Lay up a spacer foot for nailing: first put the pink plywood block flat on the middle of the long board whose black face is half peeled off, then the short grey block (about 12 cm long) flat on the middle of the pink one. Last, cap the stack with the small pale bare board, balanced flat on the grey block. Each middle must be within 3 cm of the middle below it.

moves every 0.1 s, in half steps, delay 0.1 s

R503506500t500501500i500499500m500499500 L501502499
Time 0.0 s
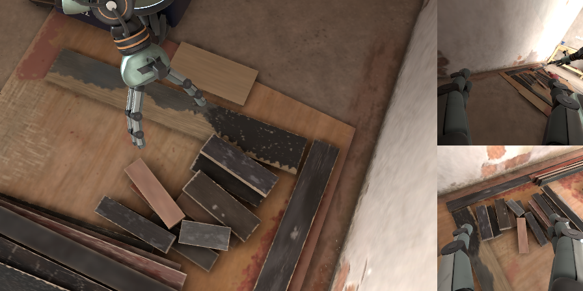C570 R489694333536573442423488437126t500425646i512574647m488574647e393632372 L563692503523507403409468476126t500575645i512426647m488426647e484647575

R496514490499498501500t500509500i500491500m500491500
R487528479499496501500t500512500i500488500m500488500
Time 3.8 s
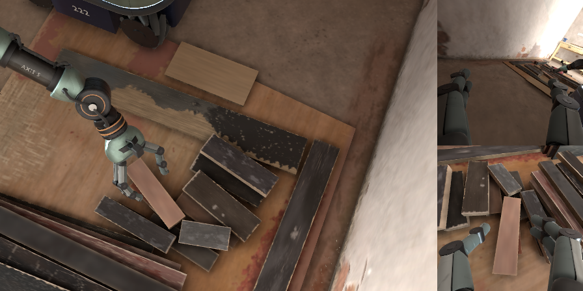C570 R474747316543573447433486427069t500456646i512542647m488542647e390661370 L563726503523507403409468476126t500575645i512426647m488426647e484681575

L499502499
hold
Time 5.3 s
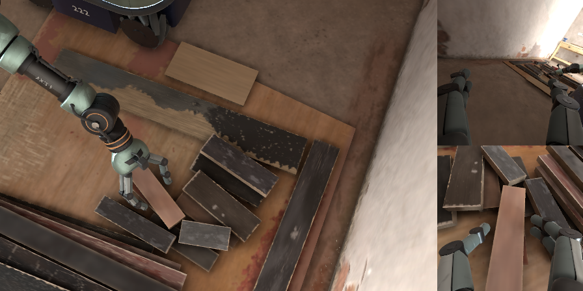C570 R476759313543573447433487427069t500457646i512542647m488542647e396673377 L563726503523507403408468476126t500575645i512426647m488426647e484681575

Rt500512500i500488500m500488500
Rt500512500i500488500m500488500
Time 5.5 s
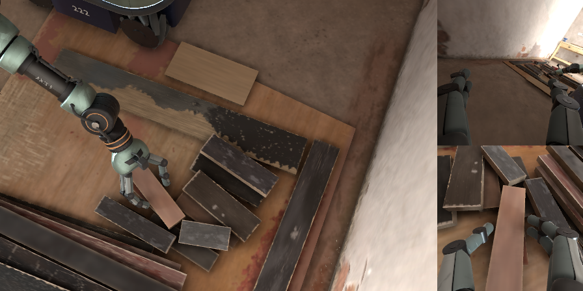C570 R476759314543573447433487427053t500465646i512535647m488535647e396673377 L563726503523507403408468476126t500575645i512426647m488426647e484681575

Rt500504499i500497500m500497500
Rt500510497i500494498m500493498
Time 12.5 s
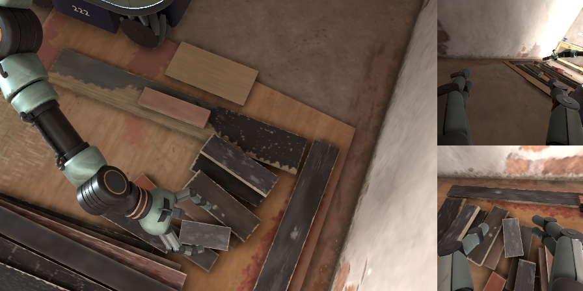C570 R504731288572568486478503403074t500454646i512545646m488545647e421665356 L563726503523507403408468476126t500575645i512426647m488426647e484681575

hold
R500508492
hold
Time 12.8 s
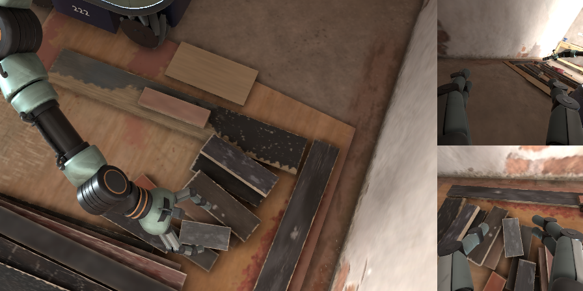C570 R504731288572568486478503403074t500454646i512545646m488545647e421665356 L563726503523507403408468476126t500575645i512426647m488426647e484681575

R500508492
hold
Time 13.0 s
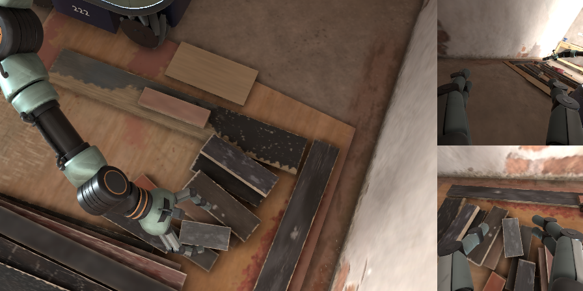C570 R504731288572568486478503403074t500454646i512545646m488545647e421665356 L563726503523507403408468476126t500575645i512426647m488426647e484681575

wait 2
R499510493 L501506499
R499524493e477502494 L501520499e500516503
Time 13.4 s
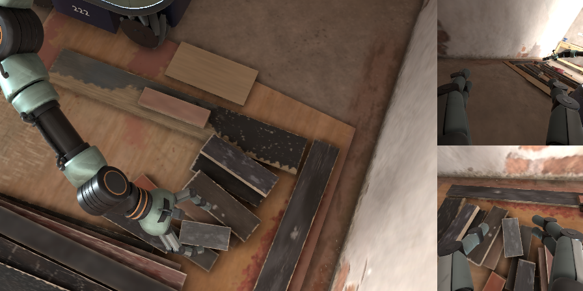C570 R504731288572568486478503403074t500454646i512545646m488545647e421666356 L563726503523507403408468476126t500575645i512426647m488426647e484681575

R501542493e477520494 L500538500e500534503
R501552493e477530494 L500548500e499544501
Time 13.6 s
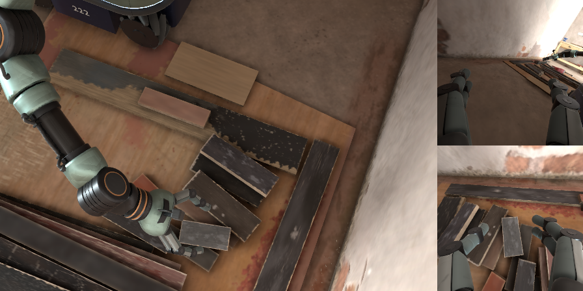C570 R504734288572568486478503403074t500454646i512545646m488545647e421667356 L563729503523507403408468476126t500575645i512426647m488426647e484683575

R501552493e480530494 L500550500e500544500
R499546493e476526493 L500544497e499542501
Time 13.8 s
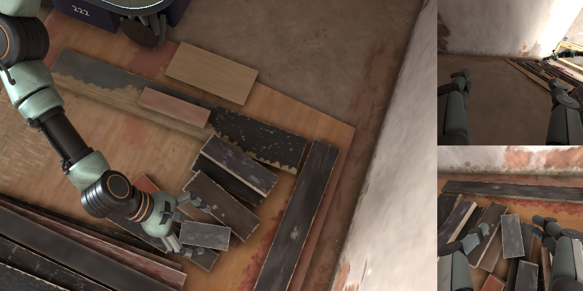C570 R504739288572568486478503403074t500454646i512545646m488545647e421672356 L563734503523507403408468476126t500575645i512426647m488426647e484687575

R499534493e472516491 L500530497e499530507
L500512500
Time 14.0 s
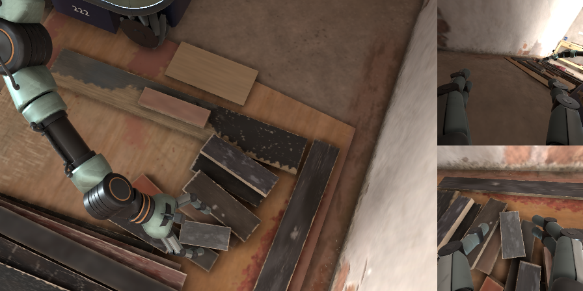C570 R504743288572568486478503403074t500454646i512545646m488545647e421676356 L563738503523507403408468476126t500575645i512426647m488426647e484692575

hold
hold
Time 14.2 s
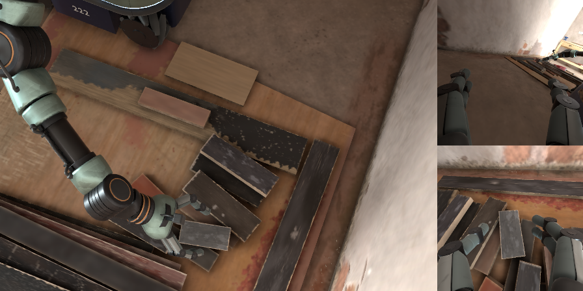C570 R504743288572568485478503403074t500454646i512545646m488545647e420678356 L563739503523507403408468476126t500575645i512426647m488426647e484694576

hold
hold
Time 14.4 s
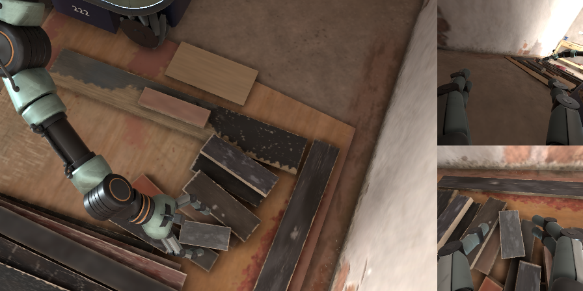C570 R504743288572568485478503403074t500454646i512545646m488545647e420678356 L563739503523507403408468476126t500575645i512426647m488426647e484693576

R506520492500498500500
R510534490500496500500
R511548489501496501500
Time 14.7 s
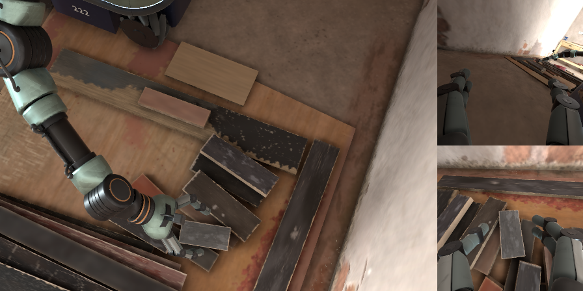C570 R504744288572568486478503402074t500454646i512545646m488545647e422678356 L563739503523507403408468476126t500575645i512426647m488426647e484694575

R510554487501496501500
R509554489
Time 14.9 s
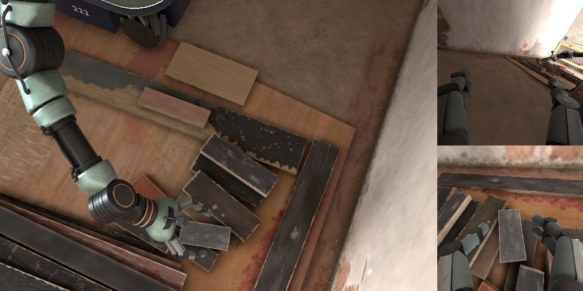C570 R506749288572568488480503402074t500454646i512545646m488545647e431681357 L563739503523507403408468476126t500575645i512426647m488426647e484694575

R504548490
R500540489
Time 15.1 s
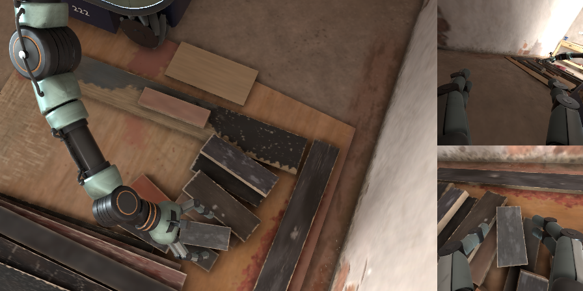C570 R506753287572568489481504402074t500454646i512545646m488545647e434682357 L563739503523507403408468476126t500575645i512426647m488426647e484694575

R499532490
R500522489
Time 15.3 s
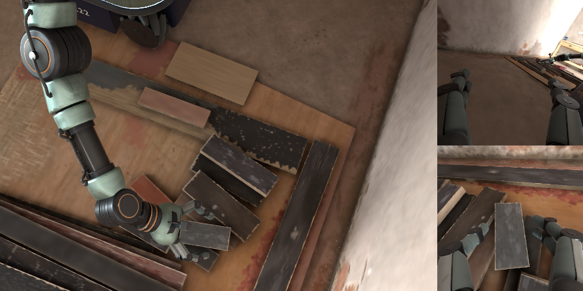C570 R506757287572568489481503402074t500454646i512545646m488545647e439682357 L563739503523507403408468476126t500575645i512426647m488426647e484694575

R502514490500500500500
hold
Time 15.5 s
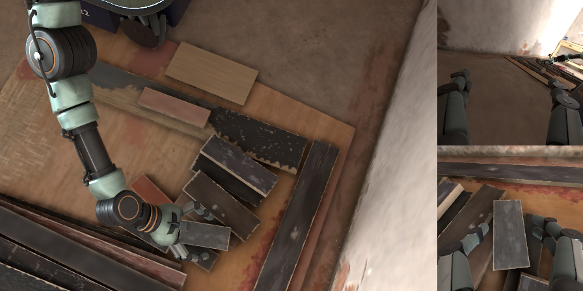C570 R506758287572568489481503402074t500454646i512545646m488545647e441681357 L563739503523507403408468476126t500575645i512426647m488426647e484694575

hold
Rt500504500i500495500m500496500
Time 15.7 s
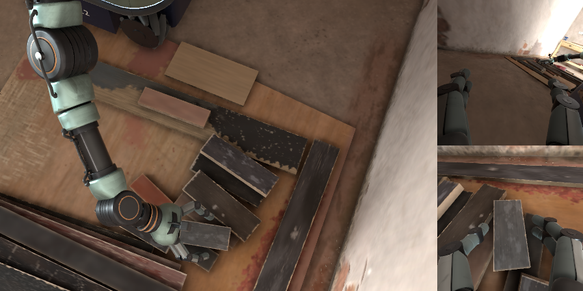C570 R506758288572568489481503402074t500454646i512545646m488545647e441681357 L563739503523507403408468476126t500575645i512426647m488426647e484694575

Rt500511500i500488500m500488500
Rt500511500i500488500m500488500
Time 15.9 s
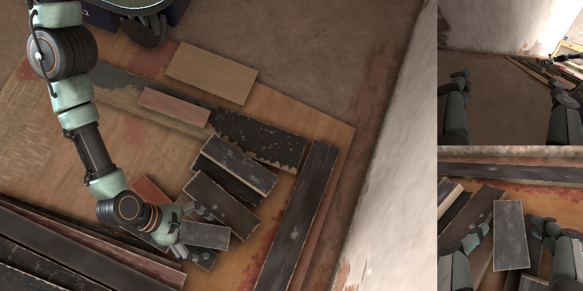C570 R506758287572568489481503402070t500456646i512543646m488544647e441681357 L563739503523507403408468476126t500575645i512426647m488426647e484694575

Rt500512500i500488501m500488500
Rt500504500i500498500m500497500
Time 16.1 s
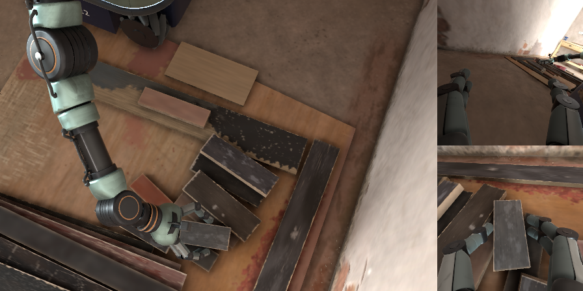C570 R506758287572568489481503402054t500464646i512534646m488535647e441681357 L563739503523507403408468476126t500575645i512426647m488426647e484694575

Rt500507498i500495499m500495499
Rt500514496i500490498m500488498
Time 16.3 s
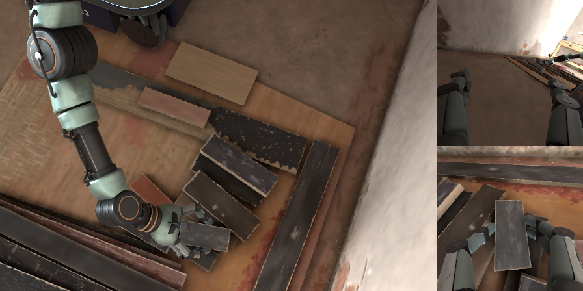C570 R506758287572568489481503402050t500466646i512532647m488534647e441681357 L563739503523507403408468476126t500575645i512426647m488426647e484694575

Rt500522493i500484496m500481496
R500508489i500486496m500480495
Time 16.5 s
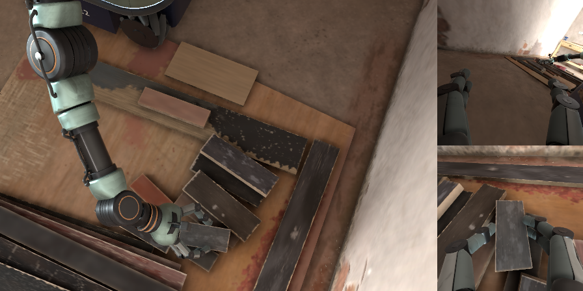C570 R506758287572568489481503402044t500469645i512526645m488534647e441681357 L563739503523507403408468476126t500575645i512426647m488426647e484694575

R500498489t500521494i500488497m500476494
R500484489m500474493
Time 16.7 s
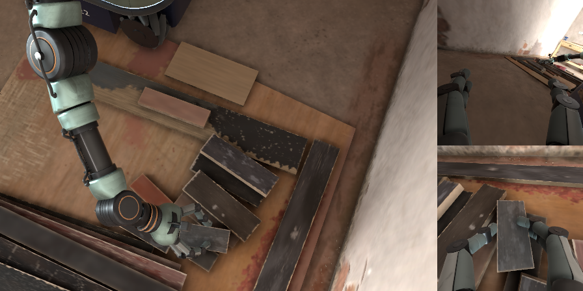C570 R506758287572568489481503402037t500472644i512517643m488535647e440681357 L563739503523507403408468476126t500575645i512426647m488426647e484694575

R500472494
R501464504500498503500t500517495i500500501m500476495
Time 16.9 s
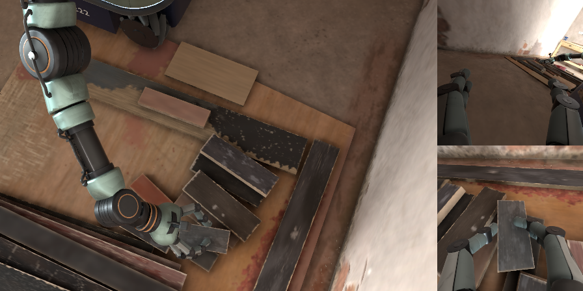C570 R506755287572568489481503402035t500472644i512513642m488536647e437682357 L563739503523507403408468476126t500575645i512426647m488426647e484694575

R505464520499498507500t500516496i500502501m500478495
R507470535497498511500t500514496m500479496
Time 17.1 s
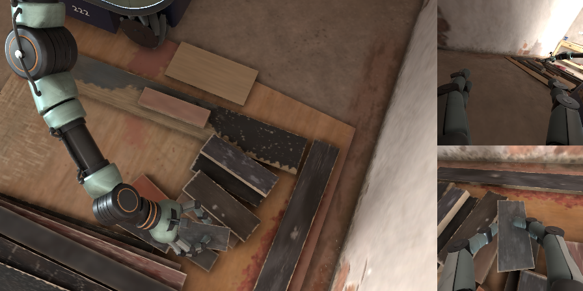C570 R506750289571569489482503402035t500472644i512512642m488536647e431681357 L563739503523507403408468476126t500575645i512426647m488426647e484694575

R508478551496498513500t500513497i500503501m500480496
R508482562496498513500t500512497m500481496
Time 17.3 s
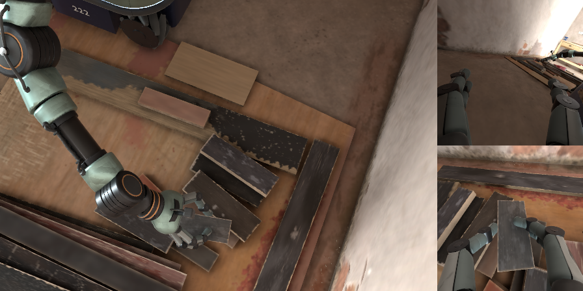C570 R507747293568573488482500402035t500472645i512513643m488536647e424680358 L563739503523507403408468476126t500575645i512426647m488426647e484694575

R505490571494498511500t500511498
R502496576493500510500t500510497i500504501m500480496
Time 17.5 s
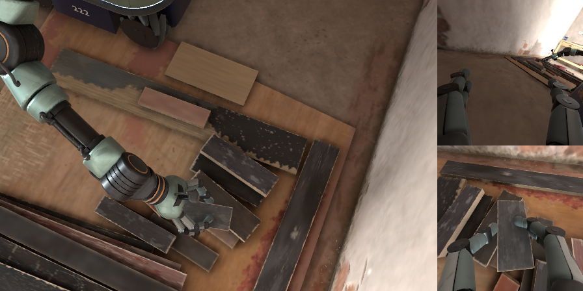C570 R507745302563576486483497402037t500472645i512515643m488536647e414678358 L563739503523507403408468476126t500575645i512426647m488426647e484694575

R501500583493500510500
R498502586493500510500m500480496
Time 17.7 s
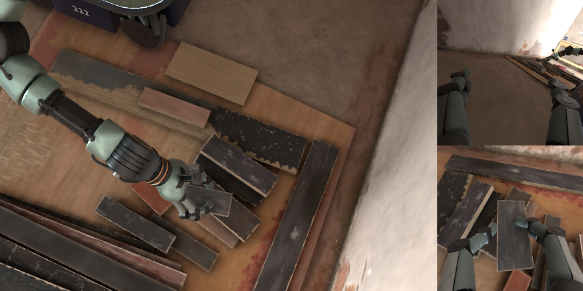C570 R507744309561578484483494402037t500471645i512516644m488536647e411677359 L563739503523507403408468476126t500575645i512426647m488426647e484694575

R492506589493500507500
R488506588493502504500t500513497i500499500m500479495
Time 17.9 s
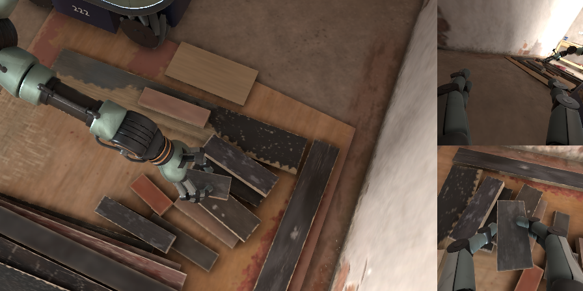C570 R506744319558579482483490402038t500471645i512518644m488535647e406675360 L563739503523507403408468476126t500575645i512426647m488426647e484694575

R485506588494504500500t500515496i500498500m500478495
R481506589494504500500
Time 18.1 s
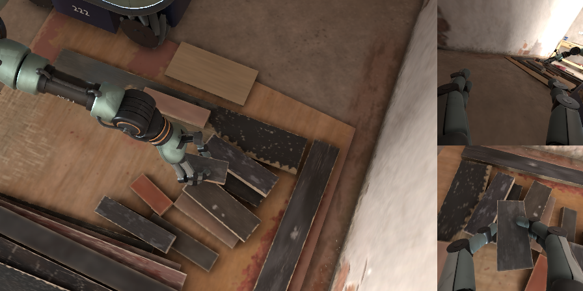C570 R504744328557579479482487402038t500471645i512518644m488535647e402674361 L563739503523507403408468476126t500575645i512426647m488426647e484694575

R477508587496504499500i500498500
R471508590497506497500
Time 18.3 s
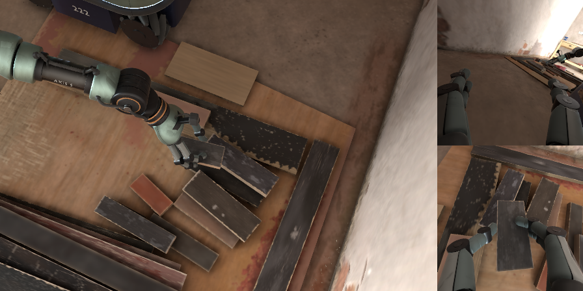C570 R501744340557578476481485403037t500471645i512516644m488535647e395673365 L563739503523507403408468476126t500575645i512426647m488426647e484694575

R461510594499510493500
R455508594500514492500t500514497i500501500m500480496
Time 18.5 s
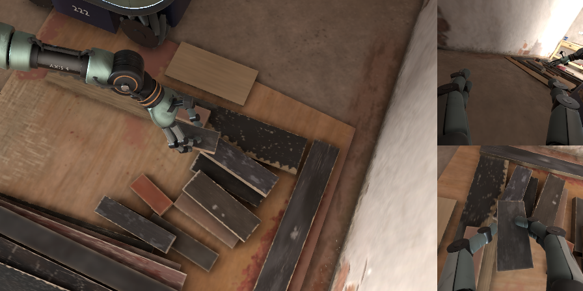C570 R498745348558577474478484404037t500471645i512516644m488535647e393673367 L563739503523507403408468476126t500575645i512426647m488426647e484694575

R451510590500516492500t500513497m500481496
R450514583503518492500m500482496
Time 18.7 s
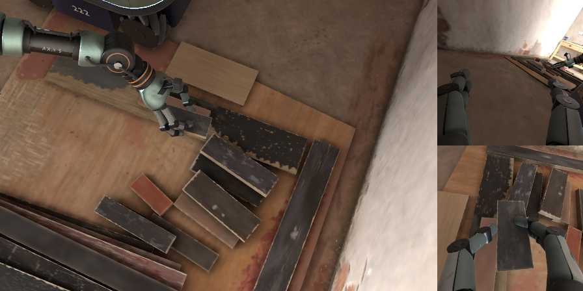C570 R493745357559575471473485405037t500471645i512516644m488535647e387674373 L563739503523507403408468476126t500575645i512426647m488426647e484694575

R454526567504516493500t500512497
R467534546503512494500i500501500
